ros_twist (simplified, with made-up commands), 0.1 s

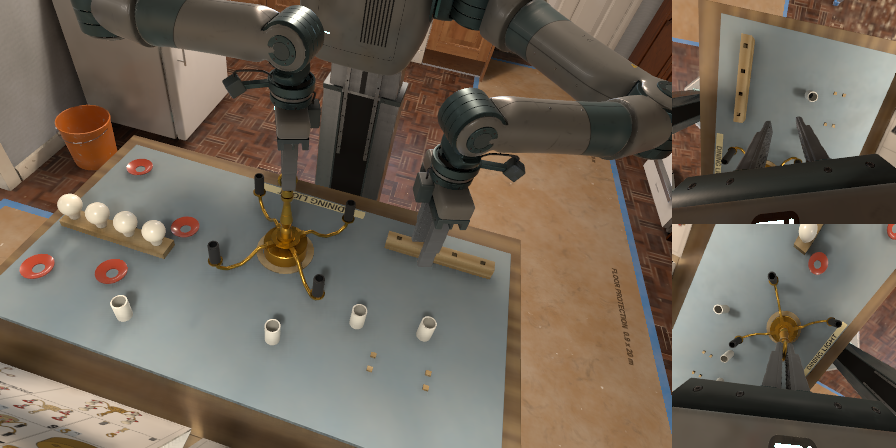R 544 5 210, 0 0 -100, -90 -43 0, 7. L 569 264 170, 0 0 -100, 94 35 0, 44. Base. Camera 1111 212 757, -67 -13 -73, -30 95 10

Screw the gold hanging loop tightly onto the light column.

right_twist: {linear: {x: 0.004, y: 0.001, z: -0.001}, angular: {x: 0.00, y: -0.01, z: -2.09}}
right_gripper: {position: 0.002}
left_twist: {linear: {x: 0.000, y: 0.000, z: 0.000}, angular: {x: 0.00, y: 0.00, z: 0.00}}
left_gripper: {position: 0.044}
cmd_vel: {linear: {x: 0.000, y: 0.000}, angular: {z: 0.00}}
